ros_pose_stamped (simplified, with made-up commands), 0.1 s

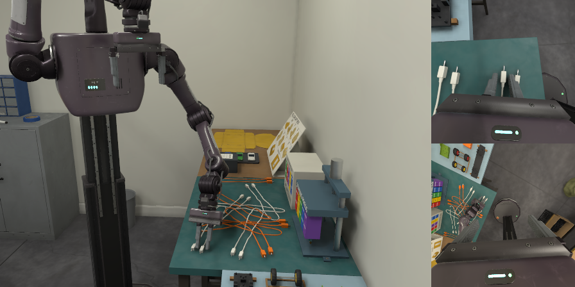R 442 36 591, 0 0 -100, 0 -100 0, 110. L 408 231 17, 37 -32 -87, -64 -77 1, 24. Base. Camera 1366 -211 706, -85 44 -29, 45 89 0
right_pose: {position: {x: 0.4418, y: 0.0364, z: 0.5915}, orientation: {x: 1.000, y: 0.000, z: -0.001, w: 0.001}}
right_gripper: {position: 0.1100}
left_pose: {position: {x: 0.4077, y: 0.2314, z: 0.0175}, orientation: {x: 0.910, y: -0.331, z: 0.234, w: 0.088}}
left_gripper: {position: 0.0242}
base: {forward: 0.0000, left: 0.0000, turn_left: 0.000}

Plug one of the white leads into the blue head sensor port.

right_pose: {position: {x: 0.4422, y: 0.0363, z: 0.5914}, orientation: {x: 1.000, y: 0.000, z: -0.001, w: 0.000}}
left_pose: {position: {x: 0.4081, y: 0.2314, z: 0.0177}, orientation: {x: 0.910, y: -0.331, z: 0.234, w: 0.088}}
left_gripper: {position: 0.0002}
base: {forward: 0.0000, left: -0.0001, turn_left: 0.000}
